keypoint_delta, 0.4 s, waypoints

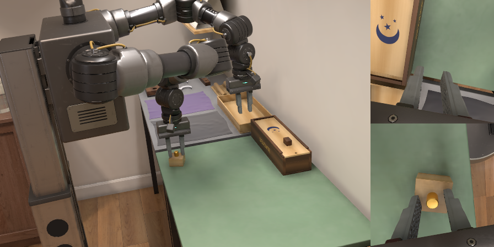R -104 706 1359, 0 100 0, -98 0 -19, 33. L 152 594 1430, 2 100 2, -98 2 -19, 25. Base. Camera 749, -4 40 91, 99 10 0

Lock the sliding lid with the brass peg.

R500500500468500493533500506 L500500500 B500500500
